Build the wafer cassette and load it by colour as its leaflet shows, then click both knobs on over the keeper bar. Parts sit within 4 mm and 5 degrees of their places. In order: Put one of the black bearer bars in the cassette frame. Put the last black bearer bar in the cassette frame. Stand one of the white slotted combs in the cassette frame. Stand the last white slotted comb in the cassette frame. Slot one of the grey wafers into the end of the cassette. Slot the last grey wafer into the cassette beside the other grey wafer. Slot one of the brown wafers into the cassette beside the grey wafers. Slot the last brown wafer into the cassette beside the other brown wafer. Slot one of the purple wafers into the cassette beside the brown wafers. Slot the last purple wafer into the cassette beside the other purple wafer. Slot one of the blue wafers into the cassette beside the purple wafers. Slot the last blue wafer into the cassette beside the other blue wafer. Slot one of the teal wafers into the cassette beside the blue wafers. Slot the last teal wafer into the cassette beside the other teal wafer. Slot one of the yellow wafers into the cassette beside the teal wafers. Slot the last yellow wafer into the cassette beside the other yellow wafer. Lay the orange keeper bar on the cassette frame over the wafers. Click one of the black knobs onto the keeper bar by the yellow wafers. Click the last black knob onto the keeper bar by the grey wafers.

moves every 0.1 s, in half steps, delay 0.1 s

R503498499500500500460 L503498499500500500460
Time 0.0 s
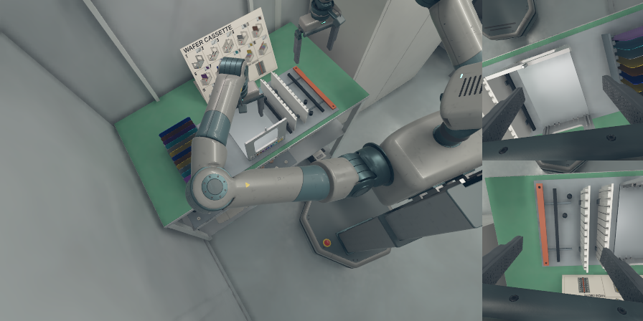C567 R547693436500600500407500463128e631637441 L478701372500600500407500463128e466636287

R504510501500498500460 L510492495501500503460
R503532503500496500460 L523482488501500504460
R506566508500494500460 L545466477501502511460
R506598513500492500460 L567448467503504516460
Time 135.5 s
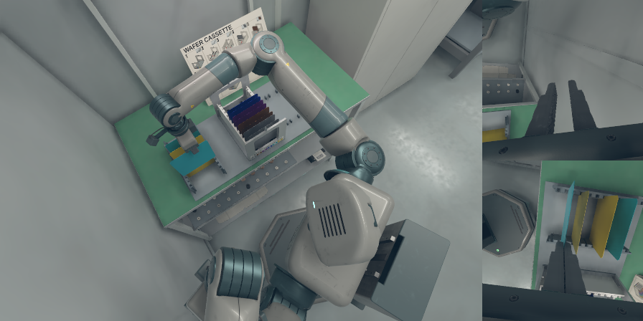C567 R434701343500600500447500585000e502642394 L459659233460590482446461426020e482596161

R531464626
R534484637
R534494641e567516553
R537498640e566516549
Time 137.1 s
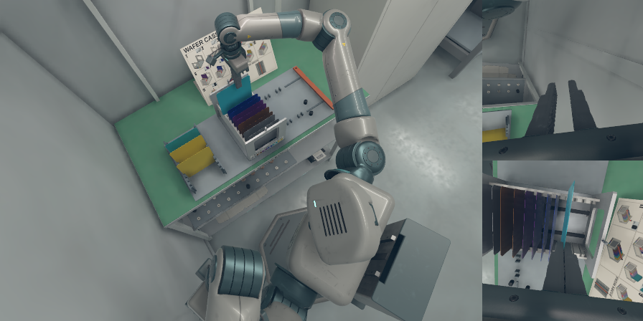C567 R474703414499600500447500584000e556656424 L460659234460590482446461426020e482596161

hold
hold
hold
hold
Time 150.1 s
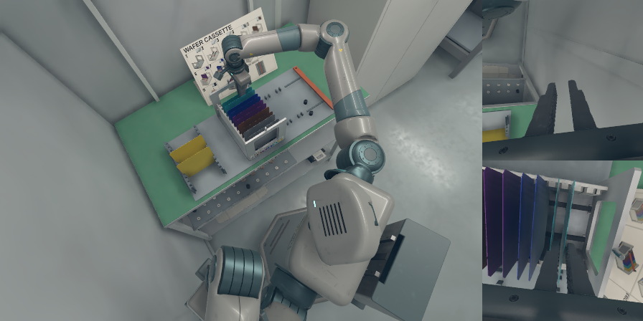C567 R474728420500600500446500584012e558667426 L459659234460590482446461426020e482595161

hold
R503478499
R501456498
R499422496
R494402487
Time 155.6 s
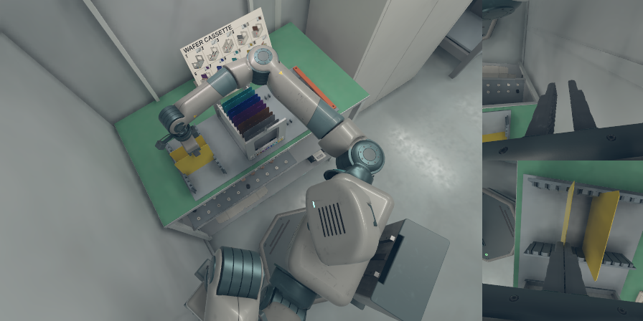C567 R428725352500600500446500584000e499661399 L459659233460590482446461426020e482596161

R504356501
R507358511
R510366526
R518396562
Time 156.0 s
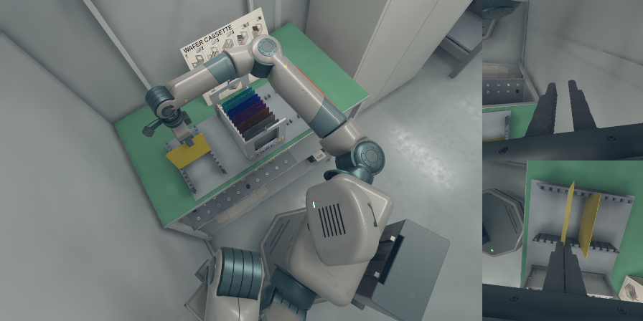C567 R428701353500600500446500584000e500648396 L459659233460590482446461426020e482596161

R525432598
R531464626
R534486637
R535494639e560496541
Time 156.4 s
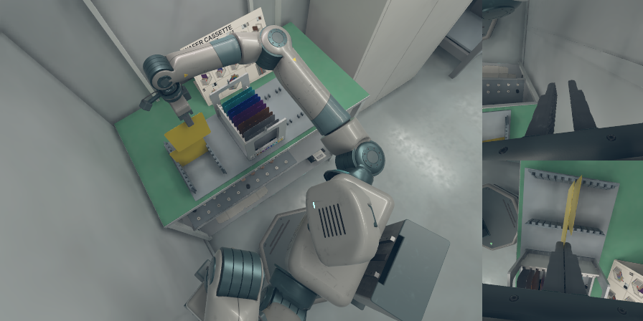C567 R431690369500600500446500584000e507643399 L459659233460590482446461426020e482596161

R535500639e562488535
R538498636
R545502634
R561514625
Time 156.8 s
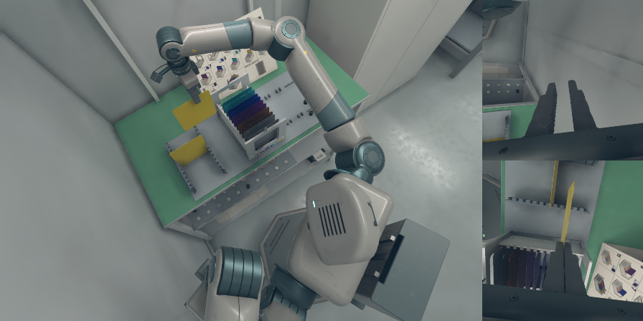C567 R437690392500600499446500584000e517643406 L459659233460590482446461426020e482596161

R579526612
R598536595
R610542582
R615546573
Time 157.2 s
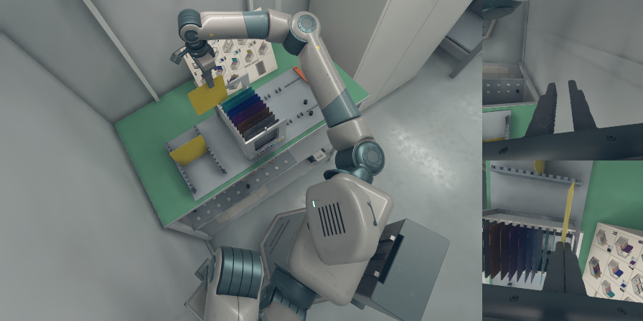C567 R450695411500600500446500584000e530647414 L459659234460590482446461426020e482596161

R613546566e611534540
R596538554
R573528540
R543516522
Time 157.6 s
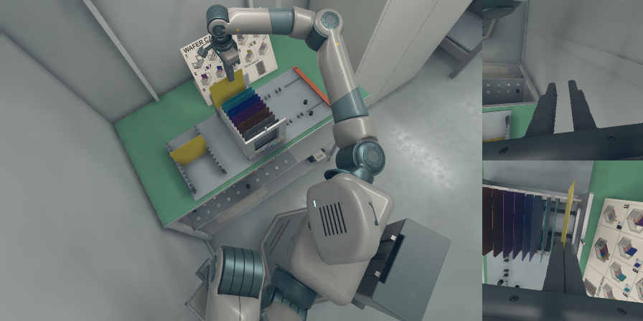C567 R466702422499600500446500584000e549653422 L459659234460590482446461426020e482596161

hold
hold
hold
hold
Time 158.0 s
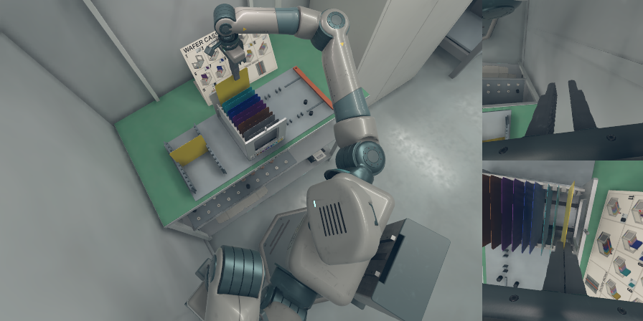C567 R471704425500600500446500584000e554655423 L459659234460590482446461426020e482595161

hold
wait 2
R499496496
hold
hold
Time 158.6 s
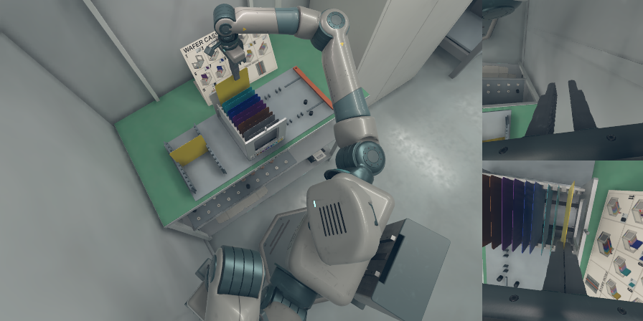C567 R471704425500600500446500584000e554655423 L459659234460590482446461426020e482595161

hold
hold
R501508498
R501522498
R501536498
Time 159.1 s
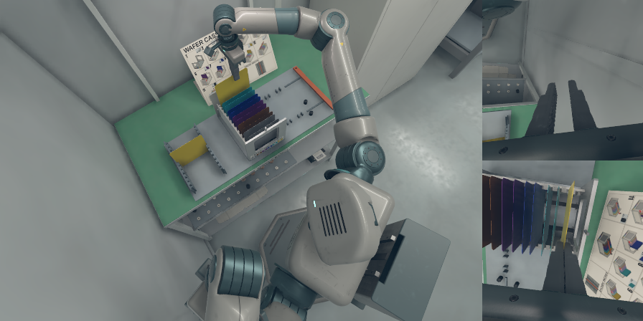C567 R471704424500600500446500584000e554655423 L459659234460590482446461426020e482595161

R501548498
R503566499
R503582499
R503588497
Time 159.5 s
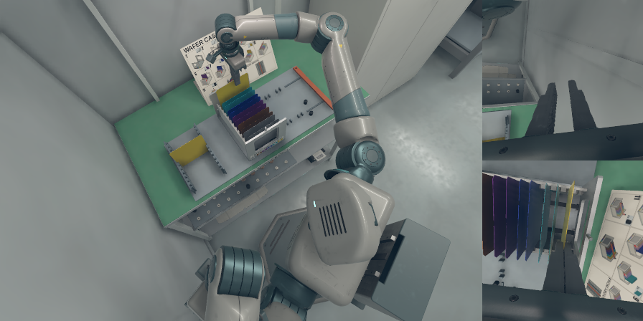C567 R470714424500600500447500584000e554658424 L459659234460590482446461426020e482595161

R501580498
R501560496e501524504
R501540496499500502512e501512503
R501520496
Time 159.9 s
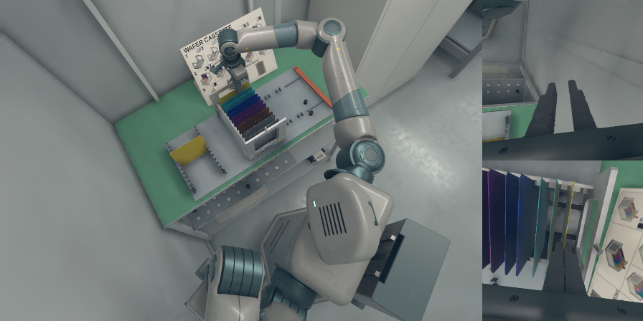C567 R471727424500600500446500584000e555665426 L459659234460590482446461426020e482596161

hold
hold
hold
hold
R501478498
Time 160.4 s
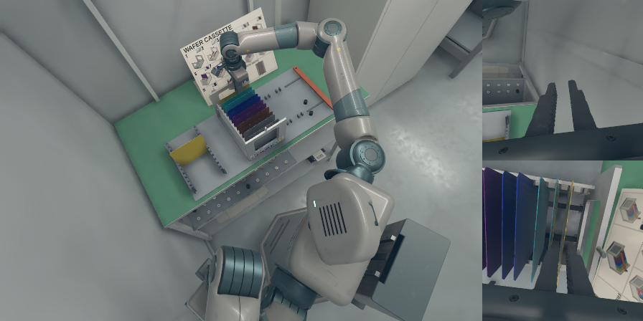C567 R471729424499600500446500584012e556665426 L459659234460590482446461426020e482595161

R501456498
R501420498
R496396492
R479388474
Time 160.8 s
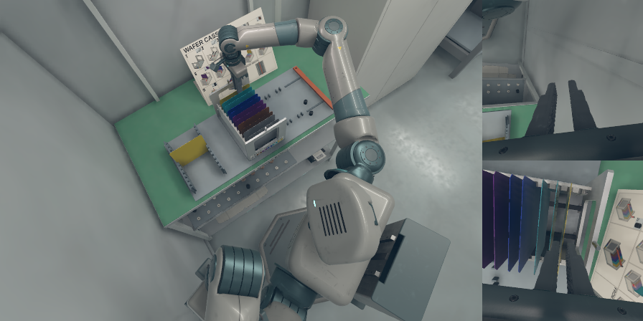C567 R470721424499600500446500584012e556663425 L459659234460590482446461426020e482595161

R459400451
R437432427e424456475
R424464410e412464472
R414488403e405474469
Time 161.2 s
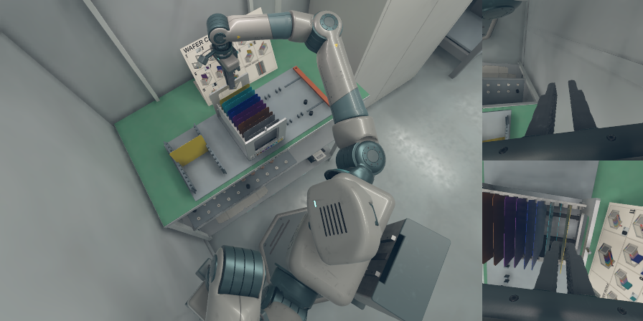C567 R463706416499600500446500584012e549655423 L459659234459590482446461426020e482595161

R411502400e402484466
R412516400e402490464
R414528401500500500500e403500462
R416536401
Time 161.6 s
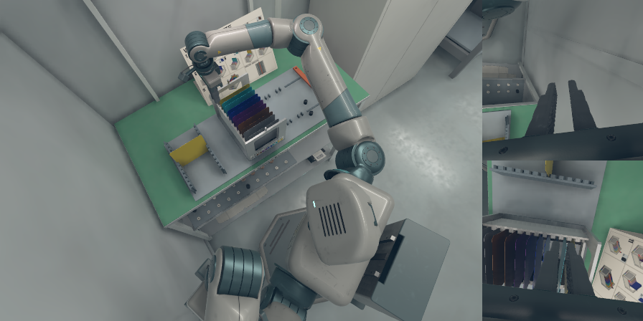C567 R448707400500600500446500584012e533651417 L459659234460590482446461426020e482596161

R416542403
R416544403
R418546404
R417546406
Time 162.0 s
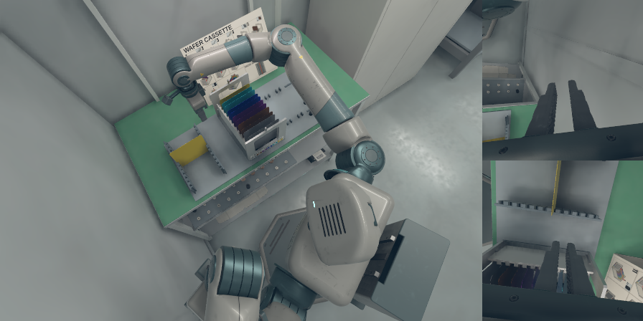C567 R434714383500600500446500584012e517653410 L459659233460590482446461426020e482596161

R420544409
R434536424
R451528442
R473516466
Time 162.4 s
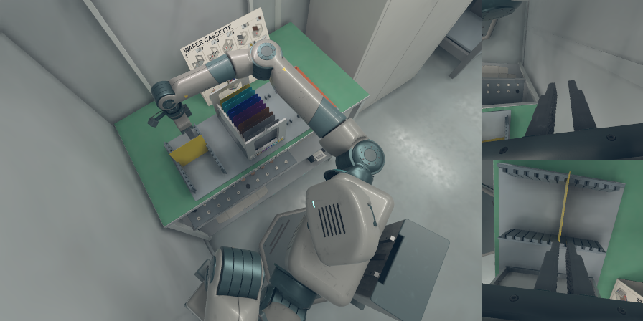C567 R421721369501600500446500584012e502656400 L459659233460590482446461426020e482596161

hold
hold
hold
hold
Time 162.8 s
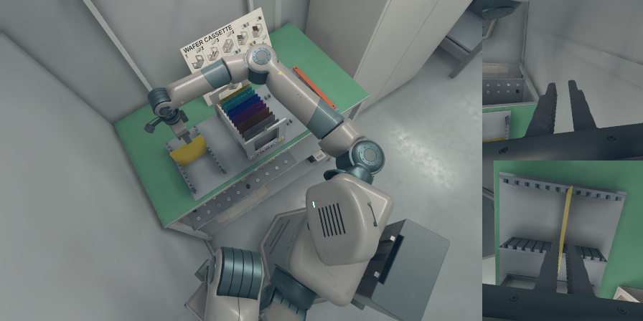C567 R419723366500600500446500584012e498658397 L459659233460590482446461426020e482596161

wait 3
R504498501
hold
R503498503
R504498501
hold
hold
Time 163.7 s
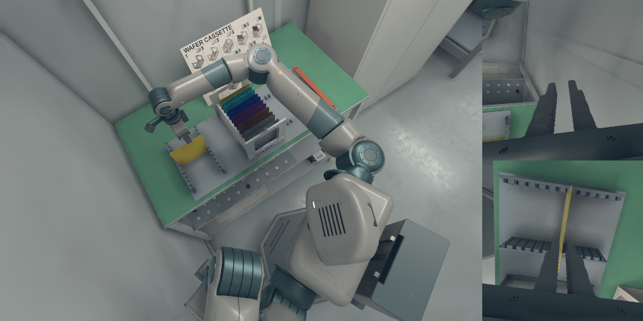C567 R419723366500600500446500584012e498658397 L459659233460590482446461426020e482596161

R504508501
R504522501
R504538499
R504546499
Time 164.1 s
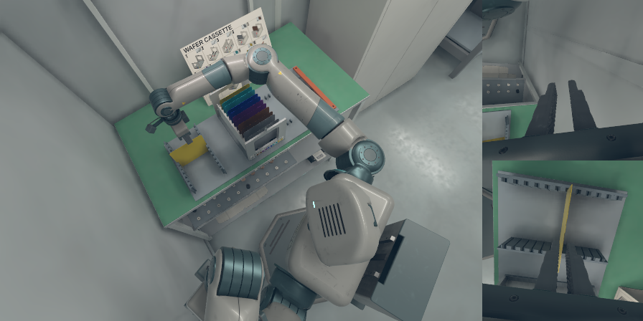C567 R419725366500600500446500584012e498659398 L459659233460590482446461426020e482596161

R505544497
R505538497e497514501
Re498504499
R504510499
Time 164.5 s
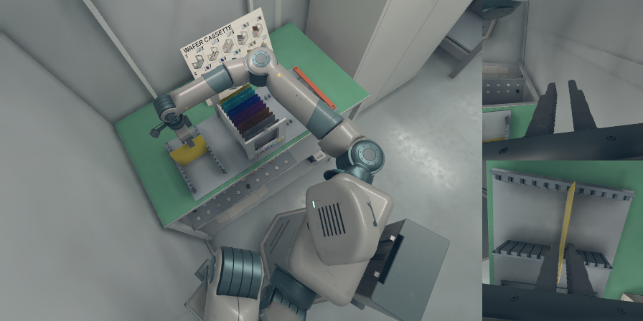C567 R419732366500600500446500584012e498662399 L459659233460590482446461426020e482596161

hold
R503500499500500500488
hold
R502496501
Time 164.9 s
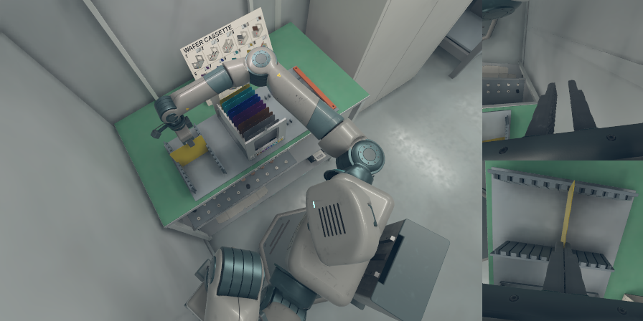C567 R419733366500600500446500584000e498662399 L459659233460590482446461426020e482596161

R502480501
R502456501
R503418499
R504388499
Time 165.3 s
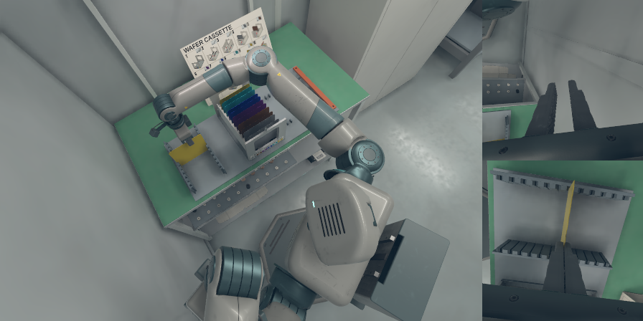C567 R419729366500600500446500584000e498661398 L459659233460590482446461426020e482596161

R504368499
R504362499
R504360501
R507364511
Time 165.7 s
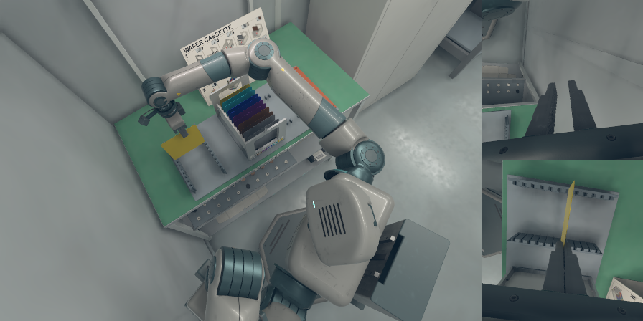C567 R419708366500600500446500584000e499651396 L459659233460590482446461426020e482596161

R519382540
R534408572
R547444603
R554472620
